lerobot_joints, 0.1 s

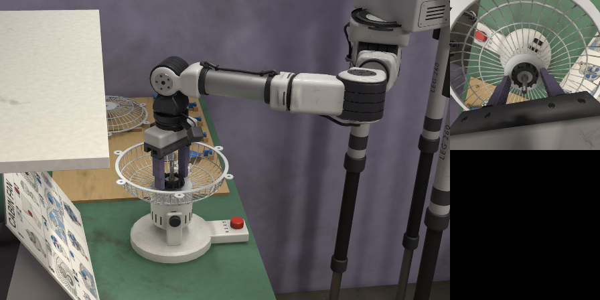R joints -50 99 91 100 -99 -88 -161, 752 -3 158, -1 1 -100, 94 35 -1, 60. Torso joints 654. Base. Camera 1358 1205 930, -46 -76 -46, -87 50 4
{"j1.pos": -49.7, "j2.pos": 99.3, "j3.pos": 91.0, "j4.pos": 100.1, "j5.pos": -99.2, "j6.pos": -88.2, "j7.pos": -160.6, "grip.pos": 55, "t1.pos": 654.1, "forward.pos": 0.0, "left.pos": 0.0, "turn_left.pos": 0.0}

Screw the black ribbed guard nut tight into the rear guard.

{"j1.pos": -49.8, "j2.pos": 99.1, "j3.pos": 90.9, "j4.pos": 99.9, "j5.pos": -99.4, "j6.pos": -88.2, "j7.pos": -163.2, "grip.pos": 33, "t1.pos": 654.2, "forward.pos": 0.0, "left.pos": 0.0, "turn_left.pos": 0.0}
